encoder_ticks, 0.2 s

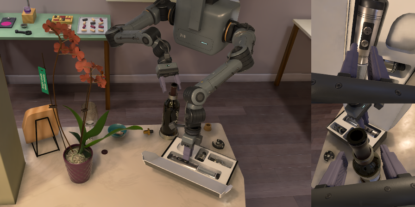R joints 73 20 -64 111 -60 -35 -75, 512 117 265, 51 65 -57, 79 -62 0, 62. L joints 100 23 -128 52 -63 22 -141, 675 318 90, 13 5 -99, -99 -9 -13, 22. Torso joints 474. Base. Camera 1656 711 1150, -69 -40 -60, -55 83 7
2874,2281,1316,3309,1364,1653,1197,62,3189,2307,595,2642,1333,2294,449,22,474,0,0,2048

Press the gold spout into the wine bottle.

2887,2302,1336,3347,1303,1663,1287,34,3233,2345,620,2698,1310,2302,460,60,474,0,0,2048
